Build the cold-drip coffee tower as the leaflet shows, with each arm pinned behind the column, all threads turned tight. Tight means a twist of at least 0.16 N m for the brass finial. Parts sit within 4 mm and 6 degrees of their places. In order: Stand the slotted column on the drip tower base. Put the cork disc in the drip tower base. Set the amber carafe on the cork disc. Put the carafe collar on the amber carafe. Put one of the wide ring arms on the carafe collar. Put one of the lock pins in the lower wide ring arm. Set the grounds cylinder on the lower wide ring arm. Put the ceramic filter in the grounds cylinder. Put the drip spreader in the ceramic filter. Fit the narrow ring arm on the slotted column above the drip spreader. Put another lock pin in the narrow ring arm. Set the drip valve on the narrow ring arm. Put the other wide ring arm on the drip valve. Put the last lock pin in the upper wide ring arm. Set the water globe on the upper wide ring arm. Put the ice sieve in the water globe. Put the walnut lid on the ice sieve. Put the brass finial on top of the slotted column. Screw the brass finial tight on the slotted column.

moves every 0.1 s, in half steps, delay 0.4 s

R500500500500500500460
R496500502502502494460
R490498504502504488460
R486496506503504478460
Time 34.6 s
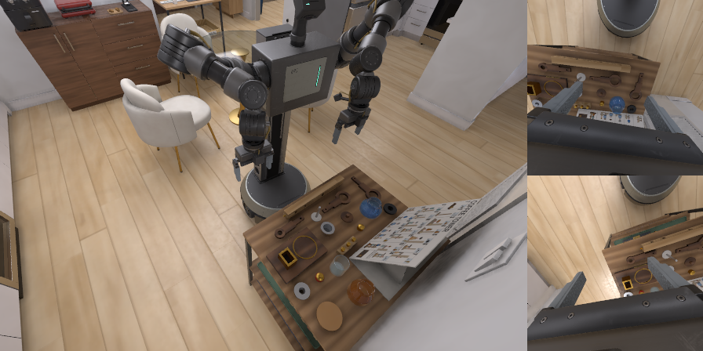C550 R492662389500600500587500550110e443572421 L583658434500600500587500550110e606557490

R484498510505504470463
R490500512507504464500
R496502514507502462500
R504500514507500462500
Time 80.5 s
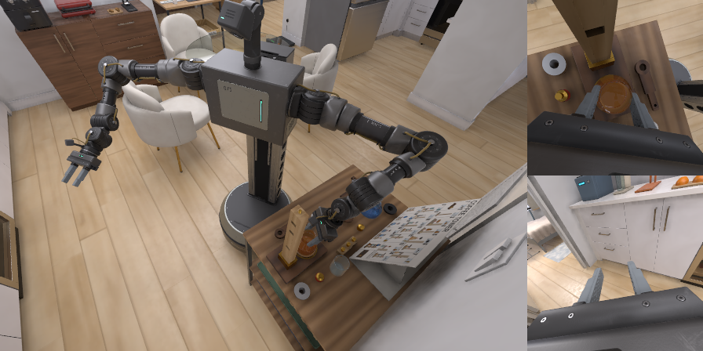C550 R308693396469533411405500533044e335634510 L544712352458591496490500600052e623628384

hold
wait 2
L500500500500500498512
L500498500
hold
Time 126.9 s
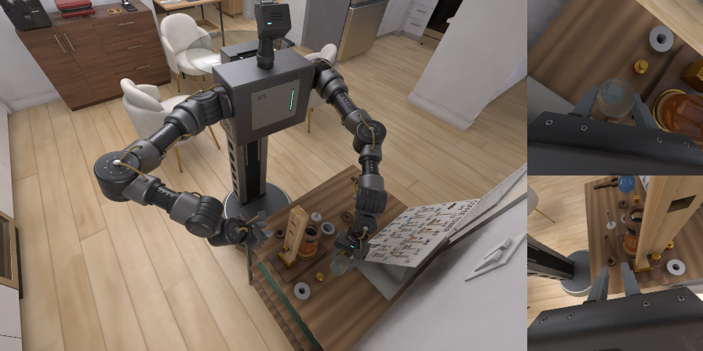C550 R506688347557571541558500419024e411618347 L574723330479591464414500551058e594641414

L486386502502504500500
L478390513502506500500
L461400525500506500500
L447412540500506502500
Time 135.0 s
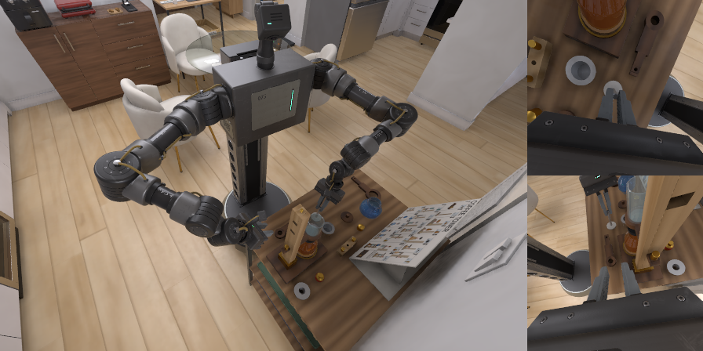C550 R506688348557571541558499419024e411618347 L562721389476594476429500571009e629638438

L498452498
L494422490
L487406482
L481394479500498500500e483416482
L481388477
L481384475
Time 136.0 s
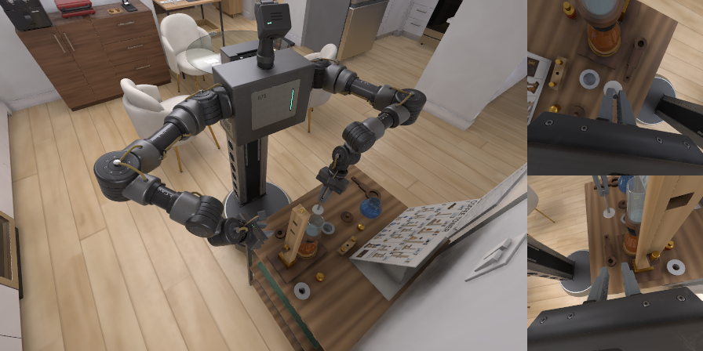C550 R506688347557571541558500419024e411618347 L559696385476594475428500570009e626619434

L477390463500496500500
L470404445500492500500
L464424427498488502500e427436480
L463454411498488502500e421448474
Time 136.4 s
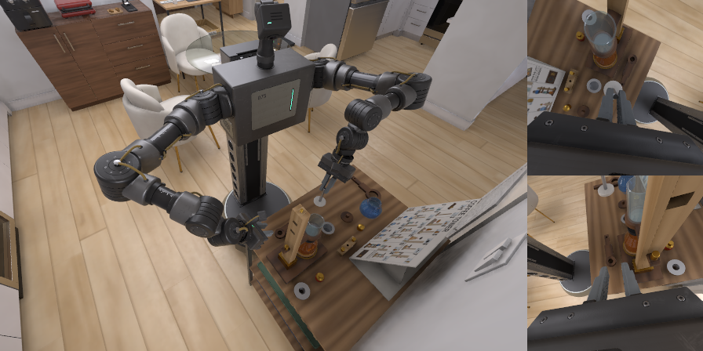C550 R506688348557571541558500419024e411618347 L556673380475594475428500569009e622603434

L473482409498490502500e429476470
L488512426498496502500
L500538448496500502500
L505546472
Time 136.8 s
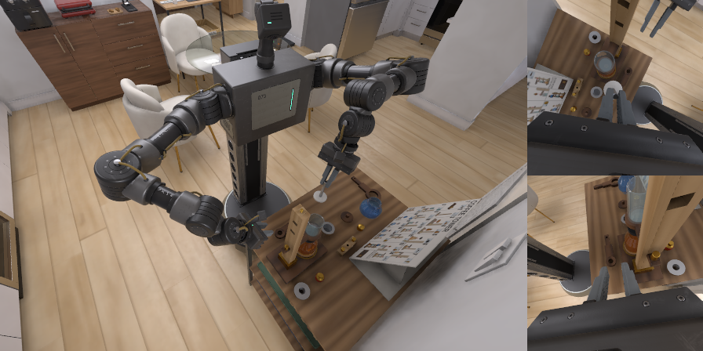C550 R506688348557571541558499419024e411618347 L550653369476593474424499566009e610590430

L504540488
L500524498
hold
hold
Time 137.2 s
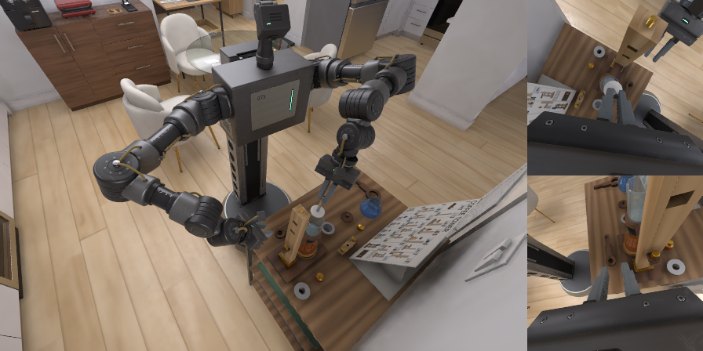C550 R506688347557571541558499419024e411618347 L546654354476593472422499563009e599589424

hold
hold
hold
hold
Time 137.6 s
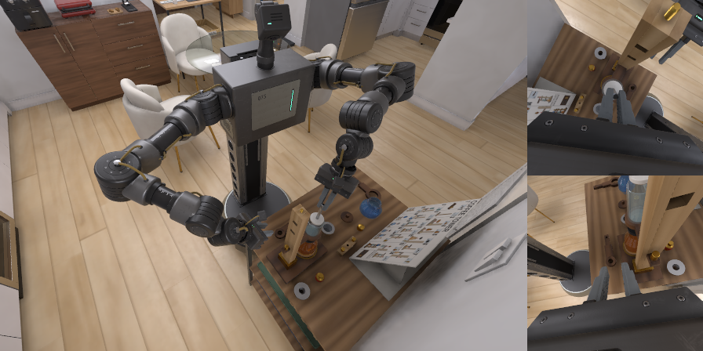C550 R506688348557571541558500419024e411618347 L547659352475593471422499563009e600592423

hold
hold
L502504502
L502508502
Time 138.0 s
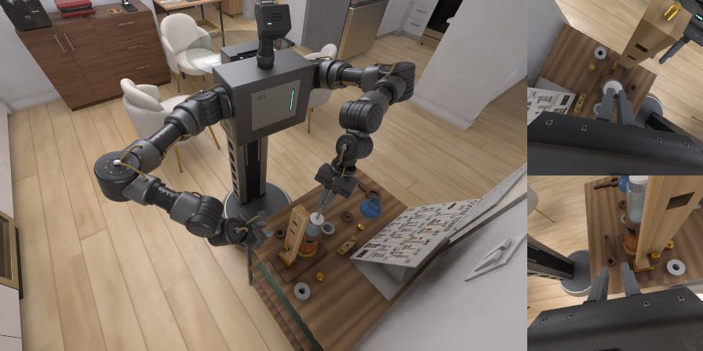C550 R506688348557571541558499419024e411618347 L547660352476593471422499563009e600592423

L500510502502502500500
L500512500
L498520500
L498532500
L500538500
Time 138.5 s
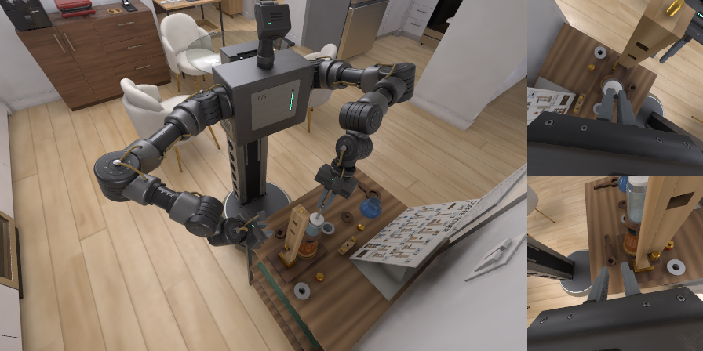C550 R506688348557571541558500419024e411618347 L547660353475593471422499563009e600593423

L500542500
L498542500
L498542500
L498536500
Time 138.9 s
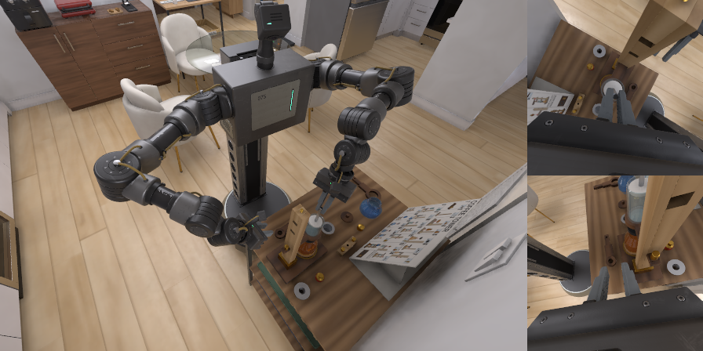C550 R506688348557571541558499419024e411618347 L546664353475593472423499564009e600595422

L498532500
L500522500
L500514500
hold
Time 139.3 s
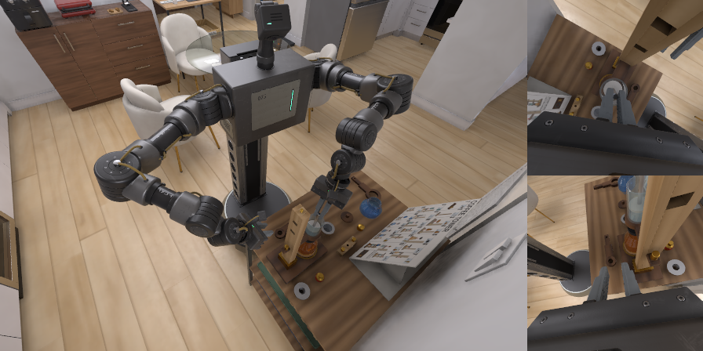C550 R506688348557571541558499419024e411618347 L546674352475593472423499563009e601601420

L500502502
hold
hold
L500500500500500500512
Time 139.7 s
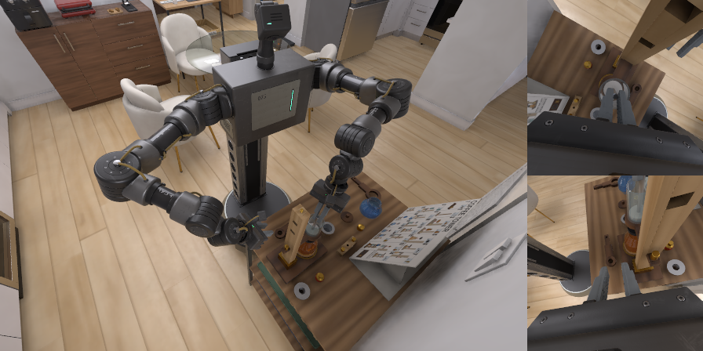C550 R506688348557571541558499419024e411618347 L546678352475593472423499563009e601604419

hold
hold
hold
hold
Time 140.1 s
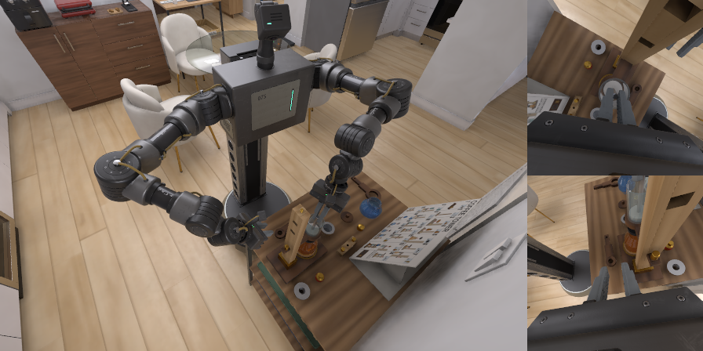C550 R506688348557571541558499419024e411618347 L546678352475593472423499563009e601604419

hold
R499508480498506504540 L506478508
R501516458496512508540 L515456520
R504528438492518512540 L529440537496496504500
R510536424490524514540 L542442555492494506500
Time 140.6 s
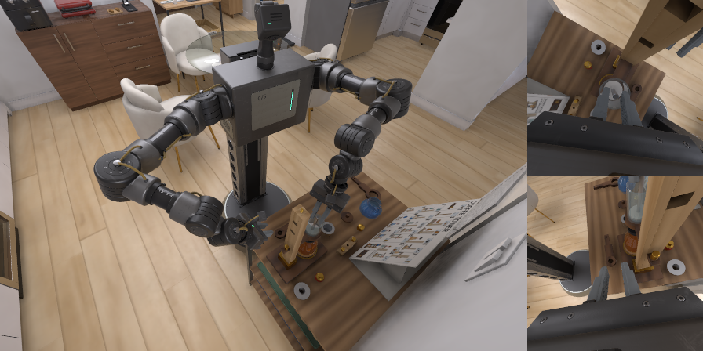C550 R506688348557571541558500419024e411618347 L546678352475593472423499563021e601604419

R519548413490528516534 L560450572490494508500
R527556413493532518500 L568466580490496508500
R537564415492532516500e571516478 L575496586494500506500
R546568421494532514500 L577522584498504502500
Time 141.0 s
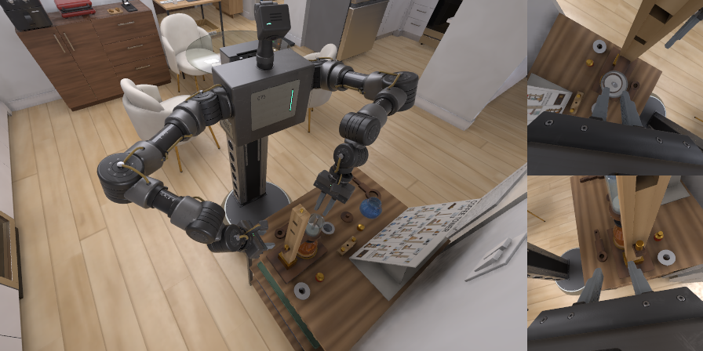C550 R506693338556576533551500414052e413618346 L550670357475592470422499562021e606600423

R554572432496532512500 L577540584502508500500
R560574442498530508500 L576544582502510500500e569528584
R571570458498528502500 L576548582504508500500
R577566474498526498500 L578546580504508500500
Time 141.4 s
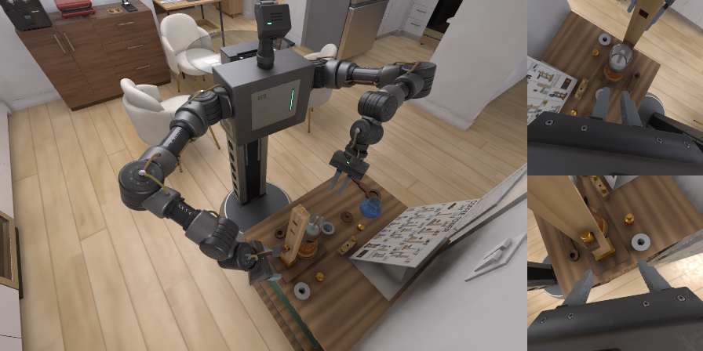C550 R511702323553583519534500406079e425621342 L562664371472589464420499561021e625599439

R576558490500524492500 L580548580504506498500
R568546498500518490500 L580546578504504496500
R552534504500514490500 L582548578504500496500
R538522505498510492500 L582544572506498496500
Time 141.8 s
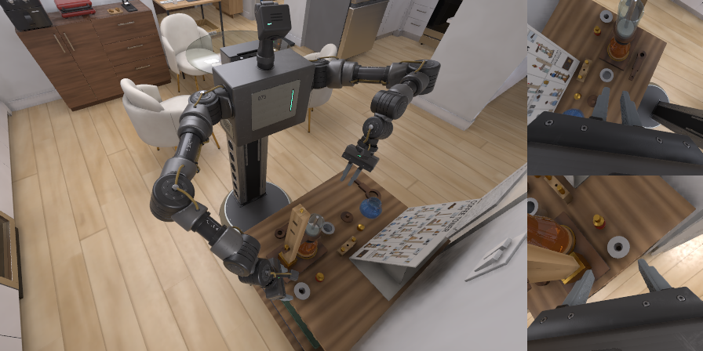C550 R525718310551586507512501401079e441629339 L579674390470589466424499565021e640605456

R520512505 L578542564506496496500e520518577
L570536554506494494500
L553528540506494496500
L537518529504496496500
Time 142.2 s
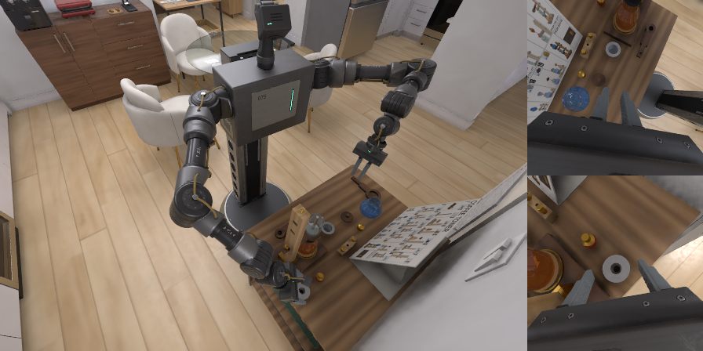C550 R537726310555583501501501400079e451639340 L593682404470590469426499567021e649612476

L520510515
hold
hold
hold
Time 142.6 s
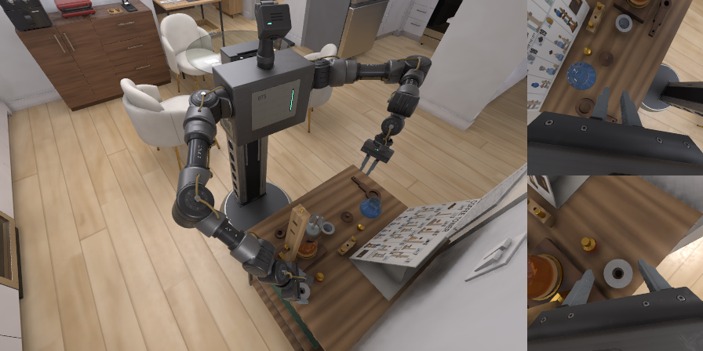C550 R540728310557582499499500400079e452641340 L608690416474592471423498564021e653616489

hold
hold
hold
L498498498
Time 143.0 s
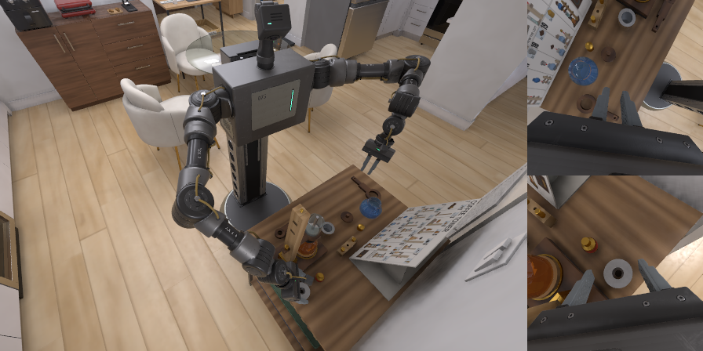C550 R540728310557582499499500400079e452641340 L610691418475593472423499564021e653617492

hold
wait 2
R500516500
R500530498502500498500
R500536500
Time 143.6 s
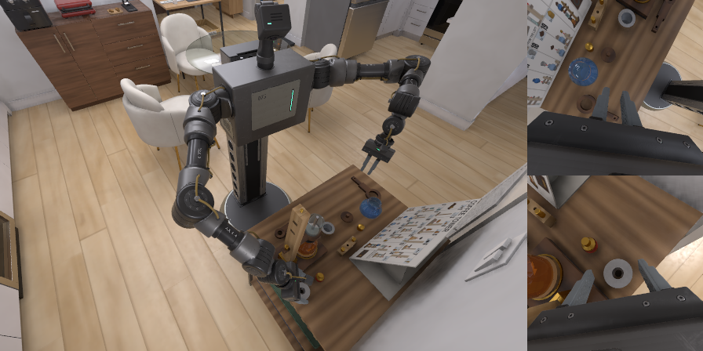C550 R540728310557582499499500400079e452641340 L610691417475593472423499564021e653617491

R502528498 L500500500
R500518500
R500510500498500500474
R500504500
hold
